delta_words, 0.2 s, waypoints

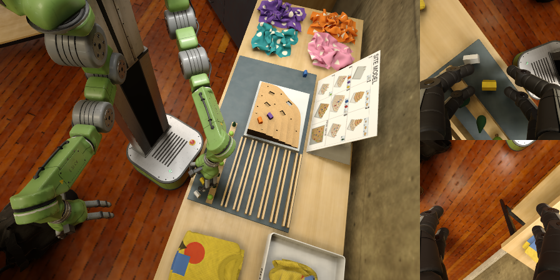R -374 806 106, 0 100 0, 91 0 41, 126, tips 18 -74 147, 18 74 147, -18 74 147, -18 -74 147. L -27 962 282, -29 94 -19, -55 0 83, 45, tips 18 31 146, 18 -30 147, -18 -31 147, -18 31 147. Base. Camera 1028, 1 90 43, 100 -1 0

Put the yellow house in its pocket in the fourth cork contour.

R right 0 L down 3 near 1 tipaway 0 close 1t500499500i500501500m500502500r500498500 B500500500
